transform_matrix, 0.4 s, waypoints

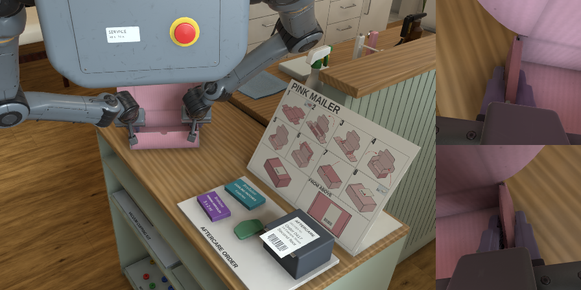R 506 -129 36, 67 -5 -74, -9 -100 -1, 18. L 525 82 27, 65 -5 -76, -8 -100 0, 13. Base. Camera -750 -5 801, 82 -13 -56, -15 -99 1
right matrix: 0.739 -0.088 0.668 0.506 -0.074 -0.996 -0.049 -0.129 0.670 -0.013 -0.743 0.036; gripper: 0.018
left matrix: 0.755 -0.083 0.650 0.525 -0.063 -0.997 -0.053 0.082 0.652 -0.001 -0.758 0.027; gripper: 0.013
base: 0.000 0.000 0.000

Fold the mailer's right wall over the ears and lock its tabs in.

right matrix: 0.741 -0.097 0.664 0.505 -0.073 -0.995 -0.064 -0.130 0.667 -0.001 -0.745 0.036; gripper: 0.009
left matrix: 0.743 -0.084 0.664 0.522 -0.064 -0.996 -0.056 0.082 0.666 -0.001 -0.746 0.019; gripper: 0.004
